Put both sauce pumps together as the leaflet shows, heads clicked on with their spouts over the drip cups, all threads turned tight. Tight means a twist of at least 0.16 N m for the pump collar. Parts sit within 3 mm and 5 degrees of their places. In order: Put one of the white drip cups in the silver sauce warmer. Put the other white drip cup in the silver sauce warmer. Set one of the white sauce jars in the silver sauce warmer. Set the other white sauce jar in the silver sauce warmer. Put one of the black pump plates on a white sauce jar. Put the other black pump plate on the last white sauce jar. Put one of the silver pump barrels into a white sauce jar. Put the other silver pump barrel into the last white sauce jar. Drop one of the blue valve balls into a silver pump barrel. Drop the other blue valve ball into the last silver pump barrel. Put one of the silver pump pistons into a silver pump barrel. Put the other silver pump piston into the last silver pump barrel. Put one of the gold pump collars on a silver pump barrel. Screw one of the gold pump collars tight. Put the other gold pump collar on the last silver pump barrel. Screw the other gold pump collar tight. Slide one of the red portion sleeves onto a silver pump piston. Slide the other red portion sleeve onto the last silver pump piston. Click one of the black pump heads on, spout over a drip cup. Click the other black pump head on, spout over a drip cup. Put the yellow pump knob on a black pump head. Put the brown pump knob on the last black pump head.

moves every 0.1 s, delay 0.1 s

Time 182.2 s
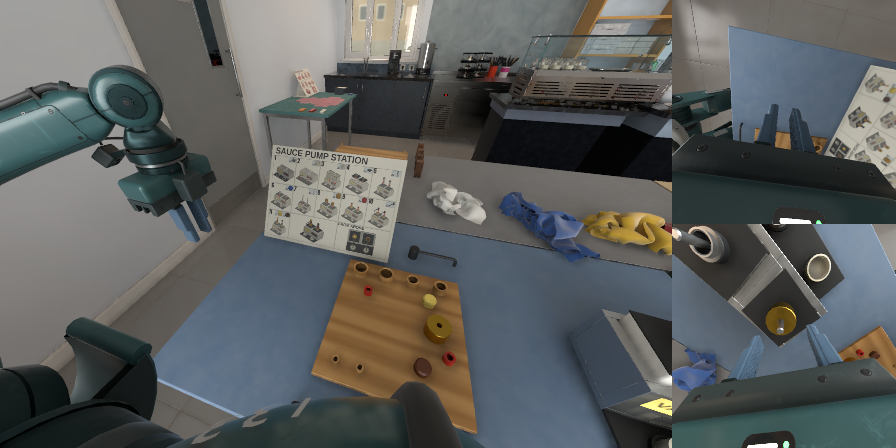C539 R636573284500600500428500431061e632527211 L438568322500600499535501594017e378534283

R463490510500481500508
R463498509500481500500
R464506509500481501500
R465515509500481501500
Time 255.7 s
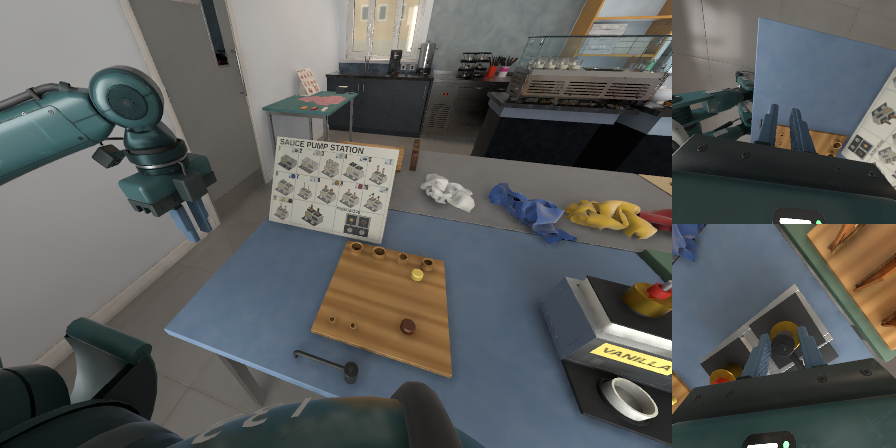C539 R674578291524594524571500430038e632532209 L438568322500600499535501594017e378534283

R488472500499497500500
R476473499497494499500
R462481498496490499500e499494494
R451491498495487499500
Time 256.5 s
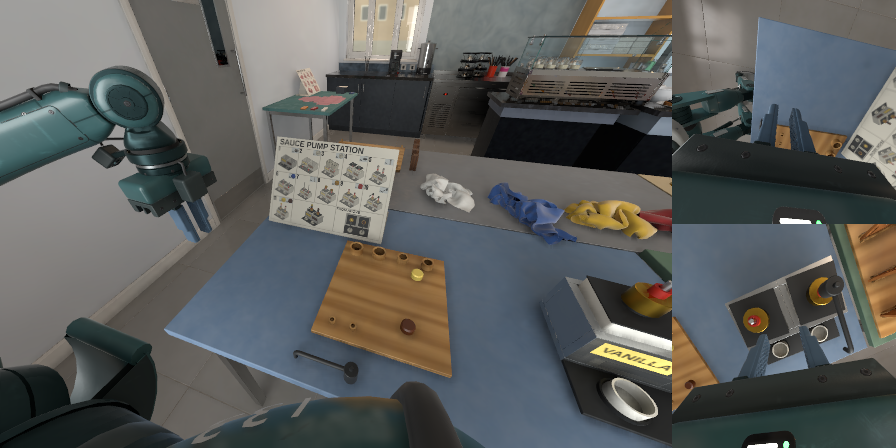C539 R641566290520596520588491454044e632529206 L438568322500600499535501594017e378534283

R445514497495485500500
R447517498495485500500e499493507
R447518499495486501500e499491512
R447518498495486501500
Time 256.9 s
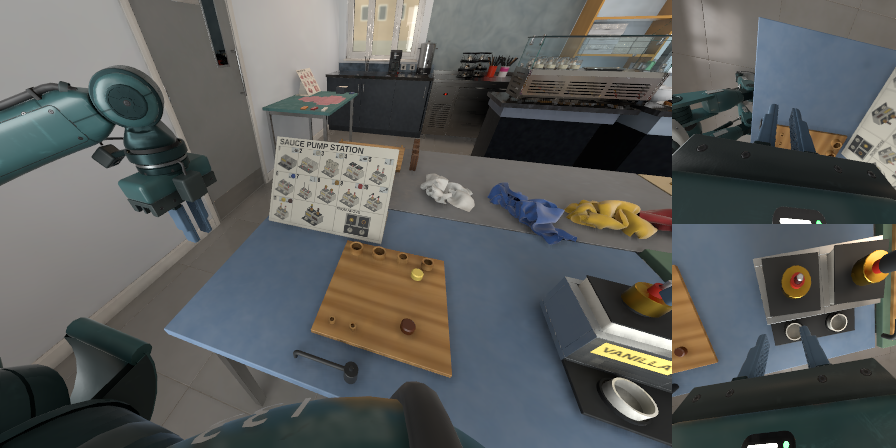C539 R621571289518597517595488472044e632528208 L438568322500600499535501594017e377534283

R447520498495486501500
R448520498495485501500
R447520498495485501500
R448519498496486501500e493486532
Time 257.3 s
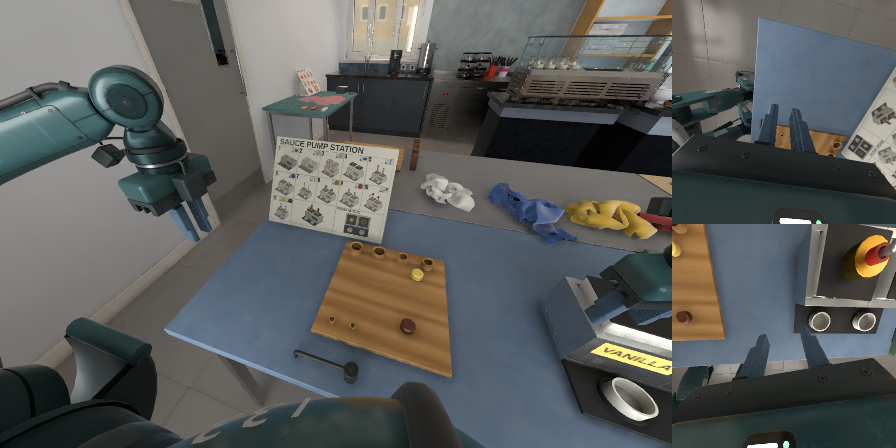C539 R598579288514598513599487494044e631525217 L438568322500600499535500594017e378534283

R448519498496486501500
R448519498496486501500
R447519498496485502500
R447518498497485502500e480493546
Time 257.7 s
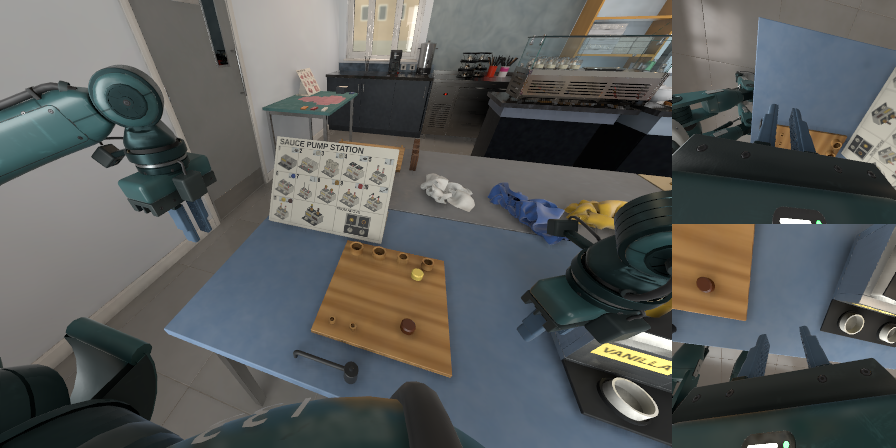C539 R575588287511599509598488516044e627519233 L438568322500600499535501594017e378534283

R448518498497486502500e475493547
R447519498497486502500
R447519499497485502500
R447518499497485502500
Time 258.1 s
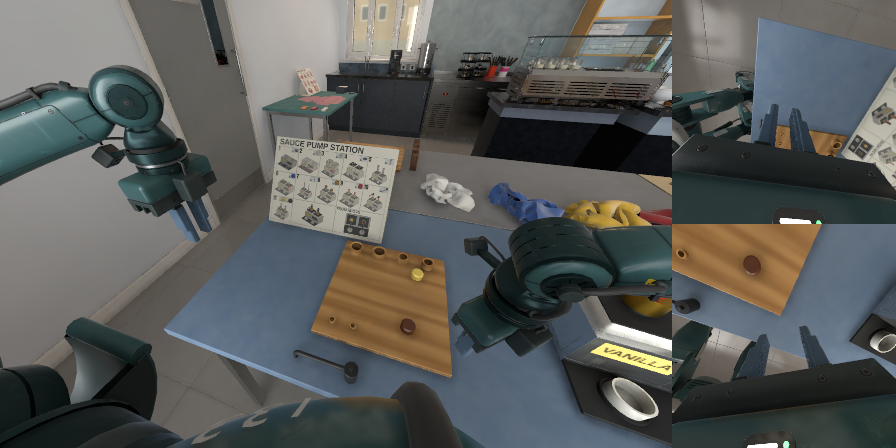C539 R553596286507600506592491537044e616517254 L438568322500600499535501594017e378534283

R447518499497485502500
R448518498497486502500
R448519498497486502500e456513536
R448518498498485503500e456513530
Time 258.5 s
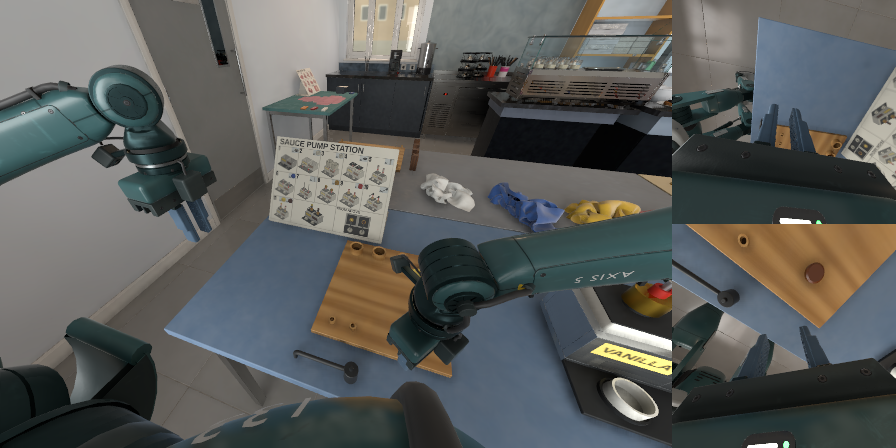C539 R530604286504600503582495557044e600521273 L438568322500600499535501594017e378534283

R450517498498486503500e457515525
R455516498498488502500e461515520
R466512499499490502500
R478507499499494502500
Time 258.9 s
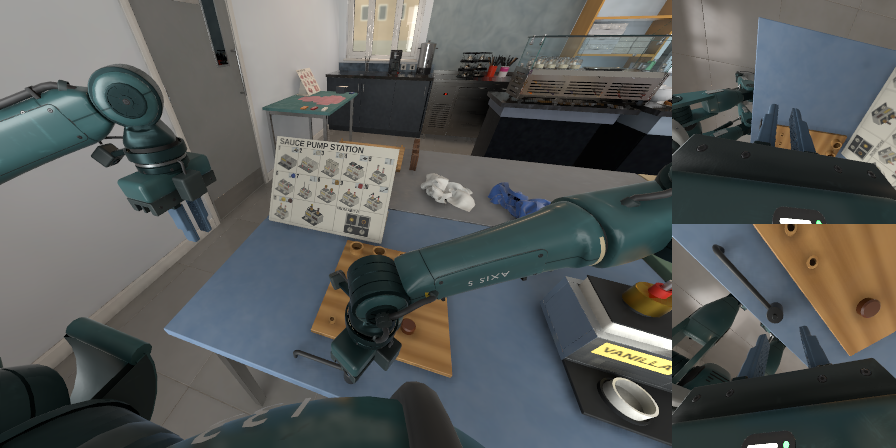C539 R509611285501600500568500573044e578528285 L438568322500600499535501594017e378534283

R489503500500497501500
hold
R500500500
hold
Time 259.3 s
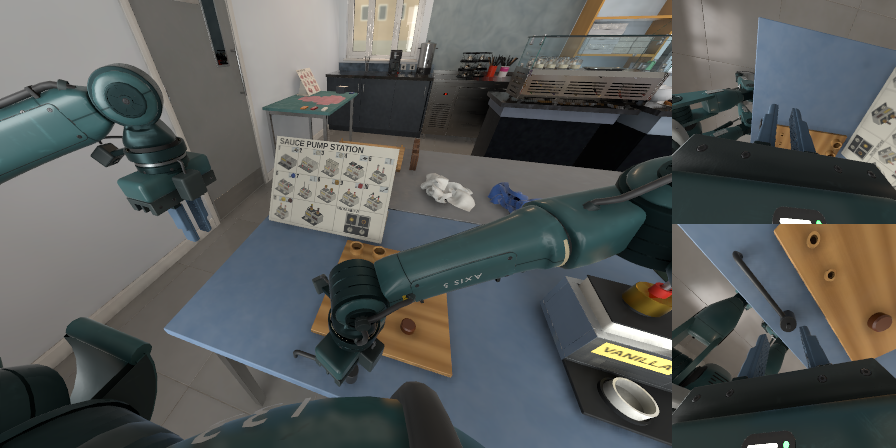C539 R506612285500600500566500575044e575529286 L438567322500600499535500594017e378534283

R501501500
R502507503
R503514505
R503520504
R502522502
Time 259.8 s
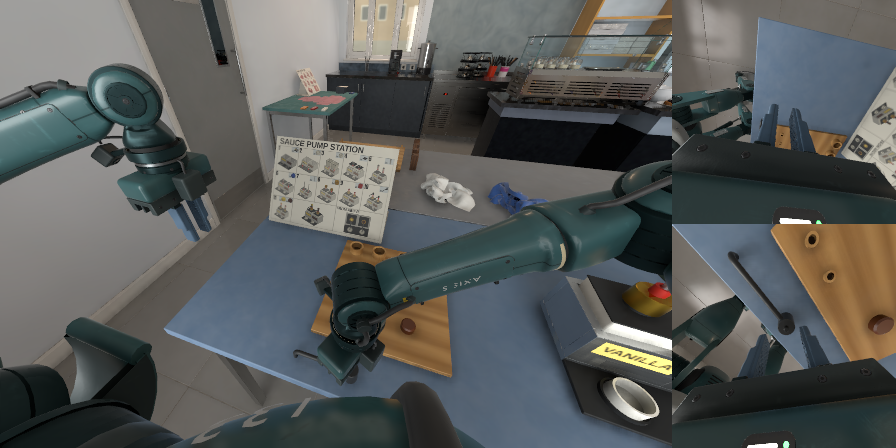C539 R507616286500600500566500575044e575532287 L438567322500600499535500594017e378534283

R500522501
R500520500
R500517500
R500512500501500500500
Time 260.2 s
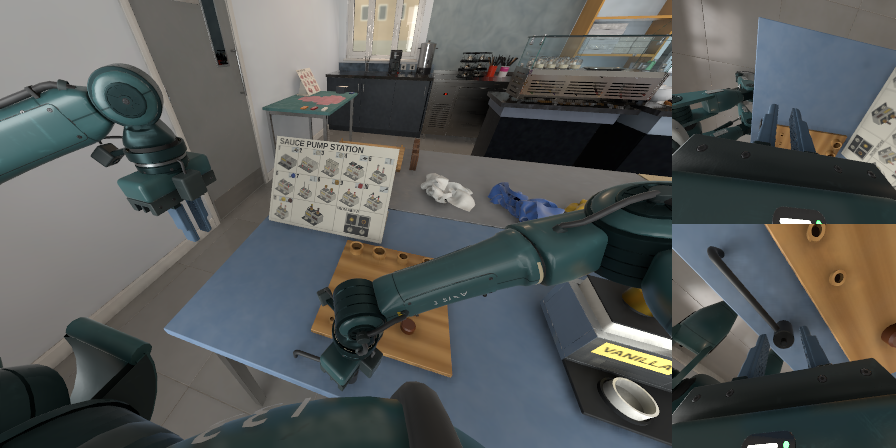C539 R507624286500600499566500575044e574537287 L438567322500600499535500594017e378534283

R500506500
hold
hold
R500500500500500500460
R500500500500500500460
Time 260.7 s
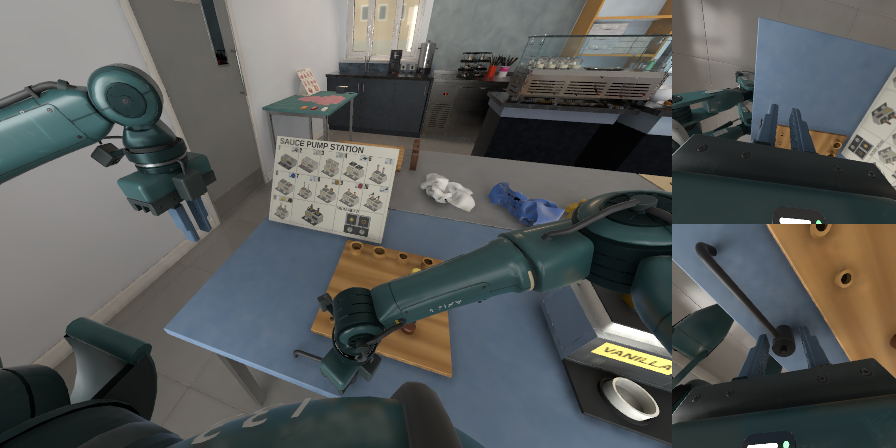C539 R507627286500600500566500575044e574539288 L438567322500600499535500594017e378534283

R500500500500500500460
R500500500500500500465
hold
hold
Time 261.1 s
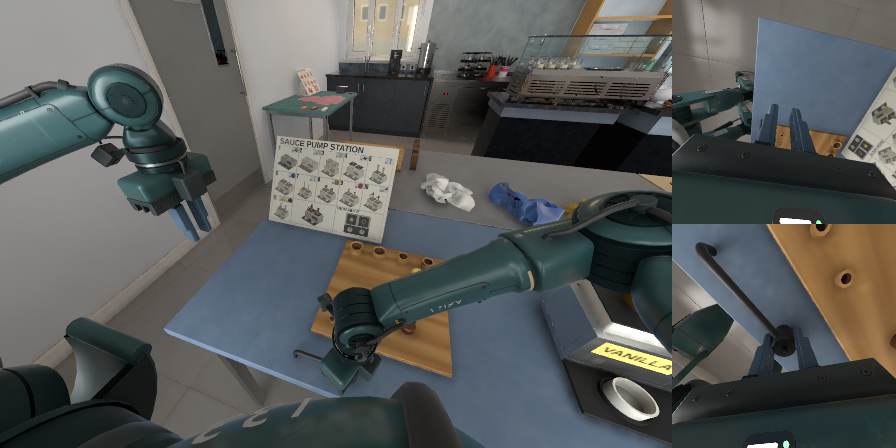C539 R507627286500600500566500575027e574539288 L438567322500600499535501594017e378534283

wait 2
R502490500
R507480501500498500500
R523479503500493500500
R539484506500488500500
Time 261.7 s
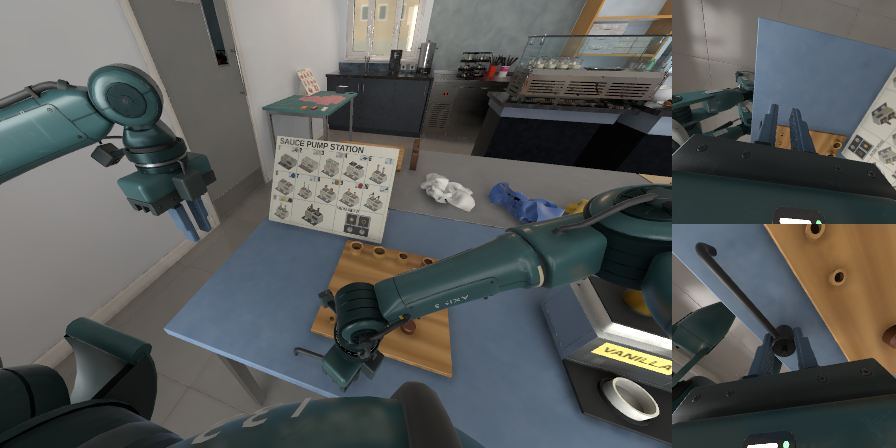C539 R510622287500600501564499576027e579534286 L438567322501600499535500594017e378534283

R549485507499485500500e545481479
R552483508499483500500
R552482508500483499500
R552481507500483499500
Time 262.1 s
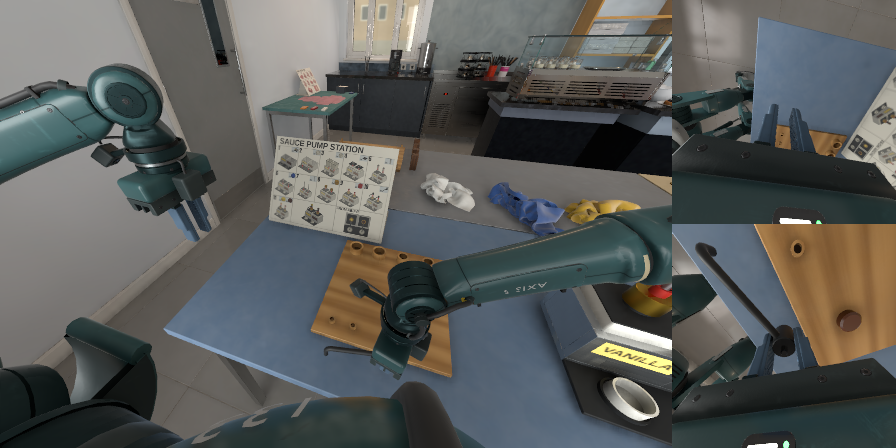C539 R530615290499600500546500589027e599527275 L438567322501600499535500594017e378534283

R552479507500483499500
R551478507500483500500e537487460
R551477507499483499500e531489461
R551477508499483499500e527493461
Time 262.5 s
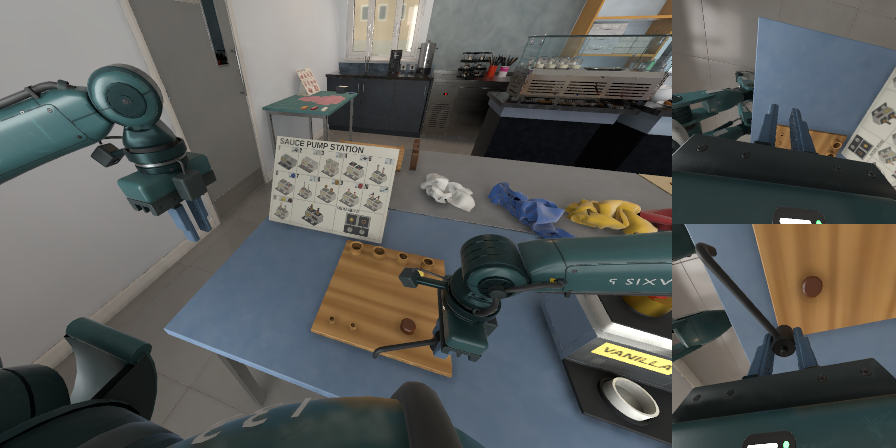C539 R550607292500600500525500597027e612523262 L438568322501600499535500594017e378534283

R551477508500483499500e524496461
R551477507500483500500e521497461
R550477507500483500500
R550477507500483499500
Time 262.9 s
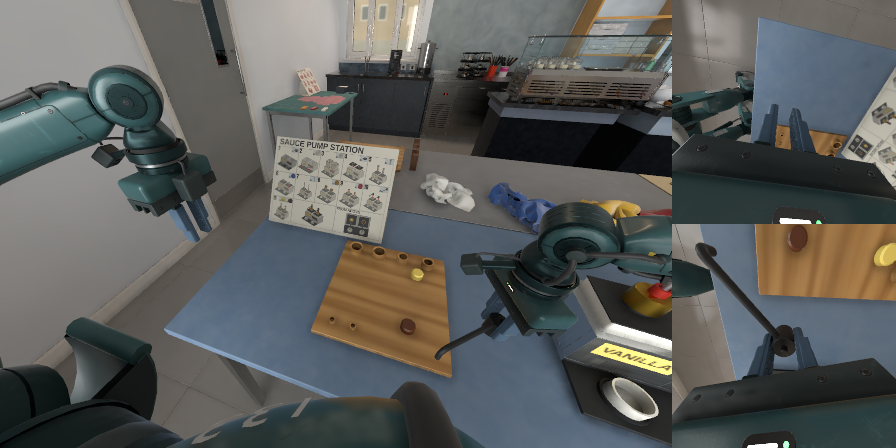C539 R572597295500600500500500600027e623521245 L438568322501600499535500594017e378534283

R551476508500483499500
R550477508499484499500
R550477507499484499500
R550477507500483500500
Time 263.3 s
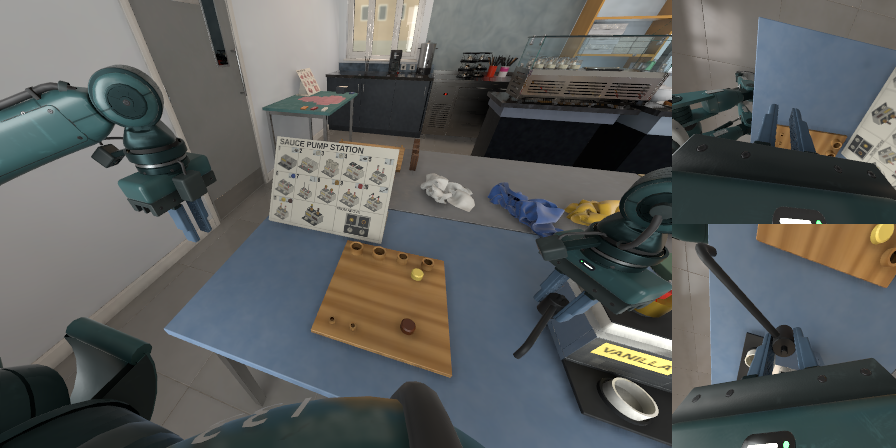C539 R593587298500600500476500597027e628522233 L438568322501600499535500594017e378534283

R550477507500483500500e502498489
R550477508500483499500e500495494
R550477508500483499500
R550477508500483499500
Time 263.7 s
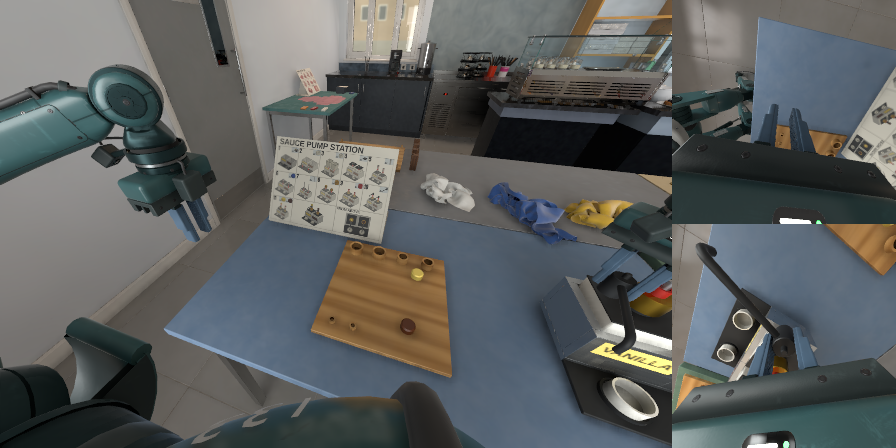C539 R615577301500600500453500588027e629522228 L438568322500600499535500594017e378534283

R548478507500484499500
R542480507500486499500
R532485505500489499500
R521491504500492499500
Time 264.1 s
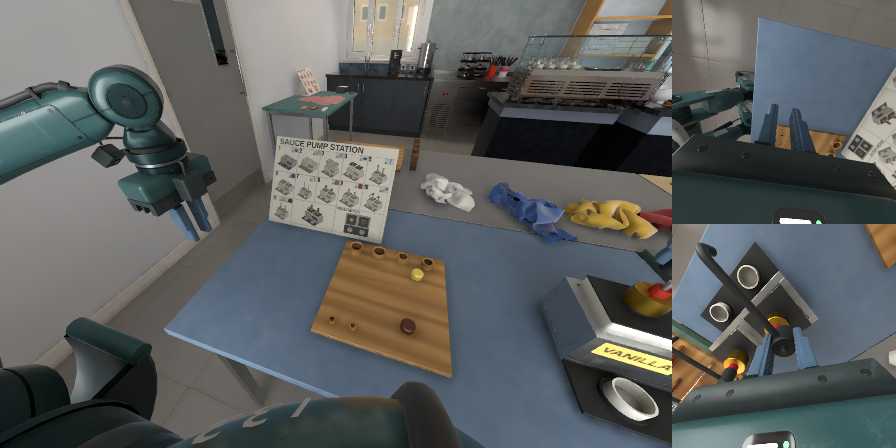C539 R635568304500600500434500575027e628521230 L438568322500600499535500594017e378534283

R510496502
hold
hold
R499507498
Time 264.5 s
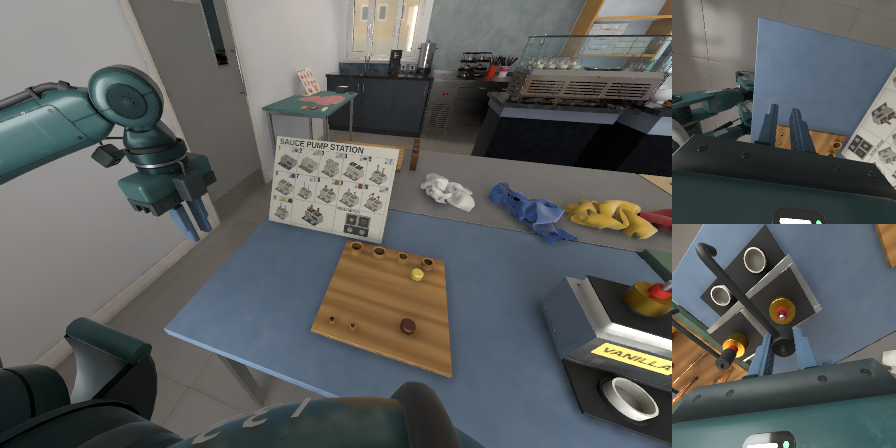C539 R641566305500600500429501570027e627520232 L438568322500600499535500594017e378534283

R497513496
R497516496
R497514496
R498511498
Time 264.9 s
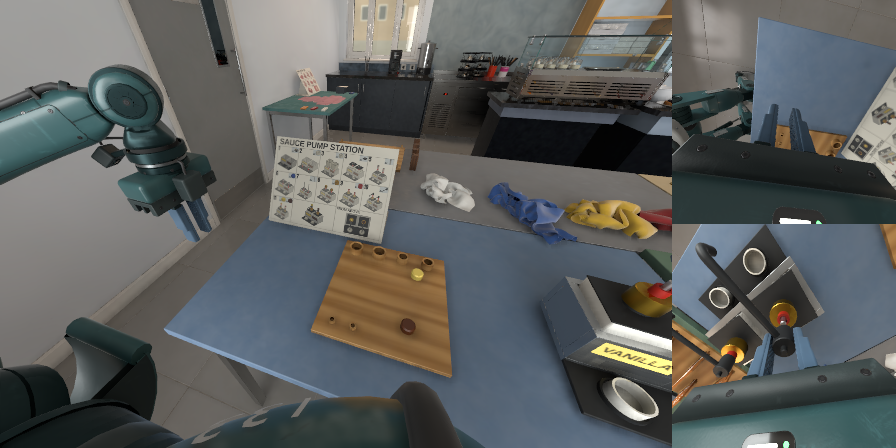C539 R640571303501600500429501570027e629523230 L438568322500600499535501594017e378534283

R499508499
R500507500e500499500
R500507500
R500506500
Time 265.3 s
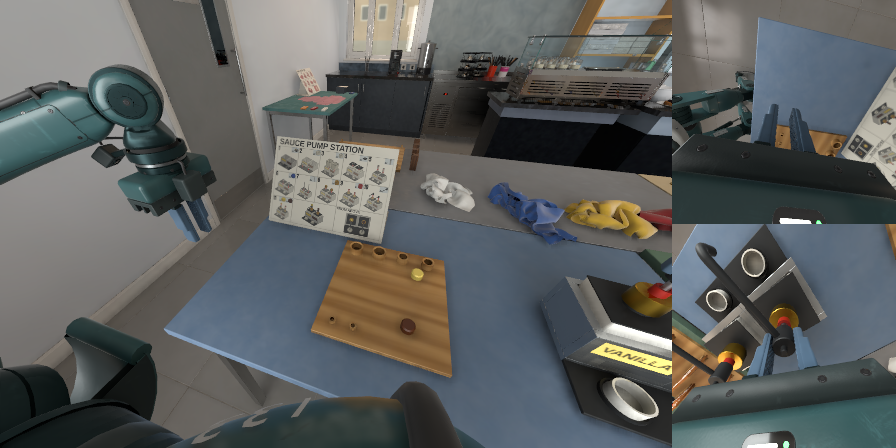C539 R640575303501600499429501570027e629523229 L438568322500600499535500594017e378534283

R500506500
R500504500
hold
hold
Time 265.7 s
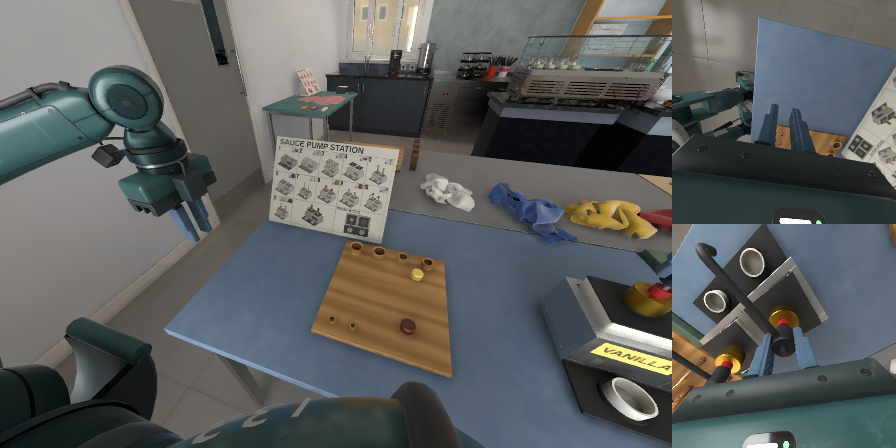C539 R640576303500600500429501570027e629524229 L438568322500600499535500594017e378534283

R500504500
R500507500
R501510500
R501511500
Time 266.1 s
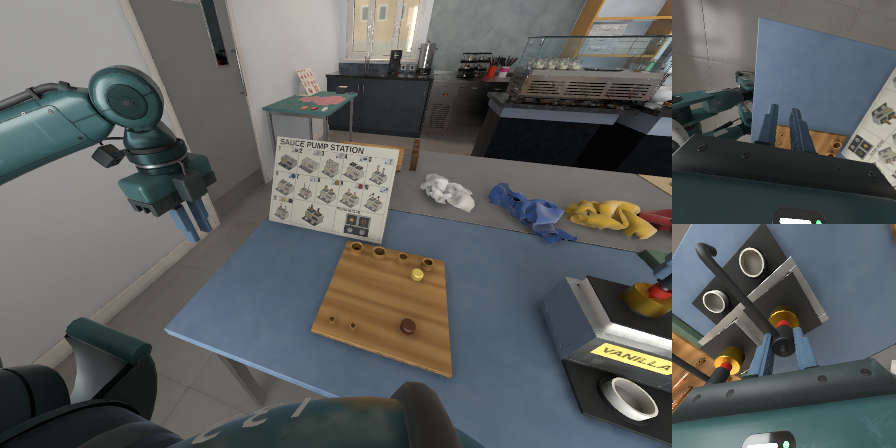C539 R640578303501600500429501570027e629524229 L438568322501600499535500594017e378534283

R500511499
R501513499
R501513499
hold
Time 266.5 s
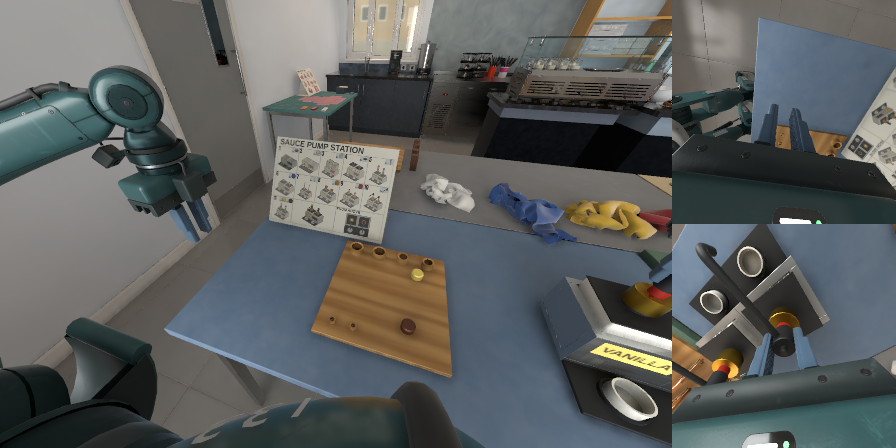C539 R640579303501600500429500570027e630525229 L438568322501600499535500594017e378534283

hold
hold
R501505499
R501501499
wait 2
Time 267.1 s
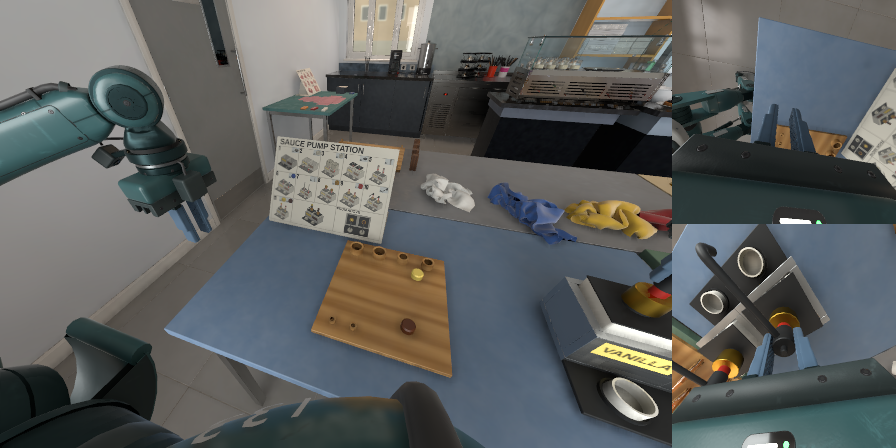C539 R639579302500600500429500570027e629525229 L438568322500600499535501594017e378534283

R500500500
hold
R500501500500500500511
hold
R500500500
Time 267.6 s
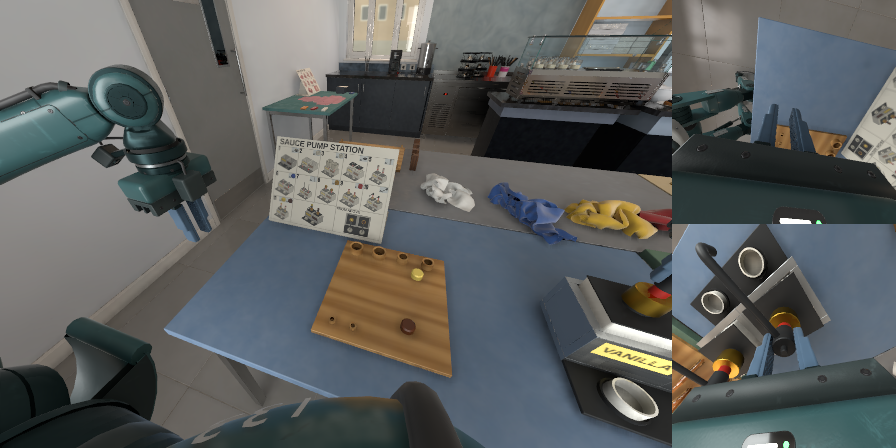C539 R639579302500600500429500570032e629525229 L438568322500600499535500594017e378534283

hold
hold
hold
R500489500
R499478501
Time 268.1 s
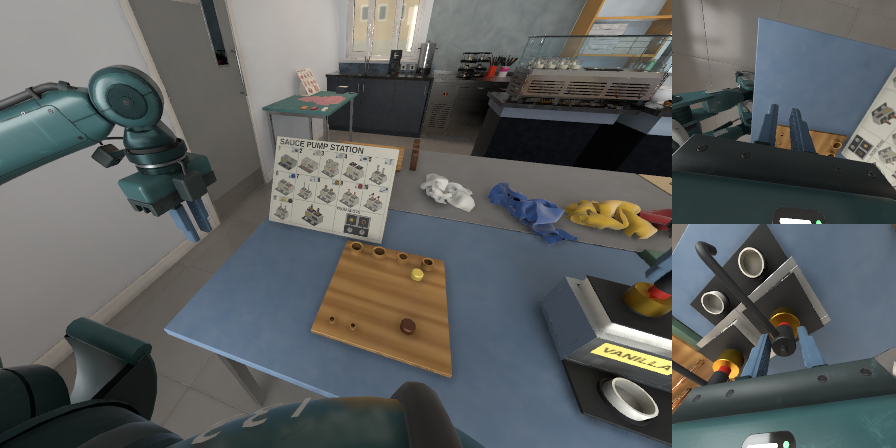C539 R639578302500600500429501570038e629524229 L438568322500600499535501594017e378534283

R492468505500499500500
R482465509499498500500
R469470515499498500500e490481515
R459480520500497500508
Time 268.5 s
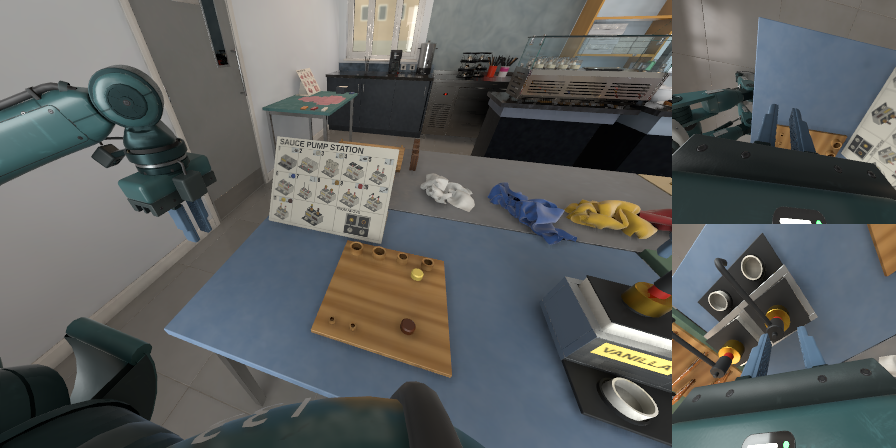C539 R634565305500600499428501569038e628521231 L438568322500600499535501594017e378534283

R454494522500496500500
R454507523500496501500
R455518523500497501500
R457524521500497500500
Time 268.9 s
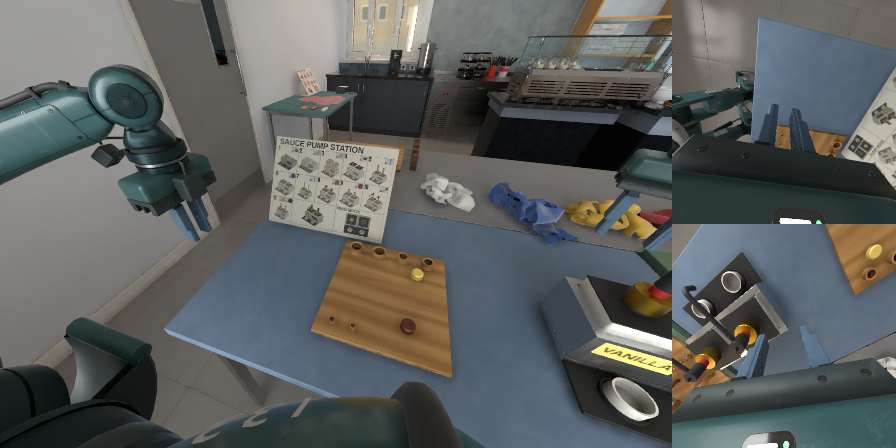C539 R615564315500600499424501565046e623516240 L438568322500600499535501594017e378534283

R457527521500496500500
R458527521501496501500e487503525
R458527521501497501500e484503527
R458527521500497500500
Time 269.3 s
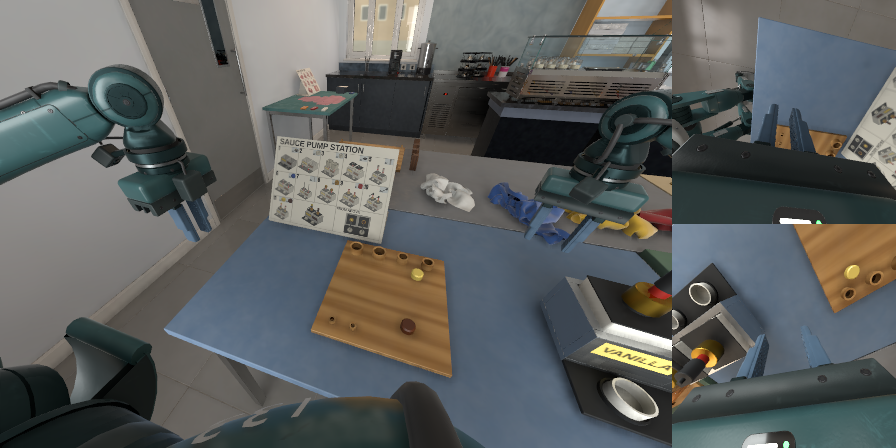C539 R597575324500600499421500561046e618517251 L438568322500600499535500594017e378534283

R460529520500497500500
R461530520501497501500
R462532519501496501500
R463534518500496500500
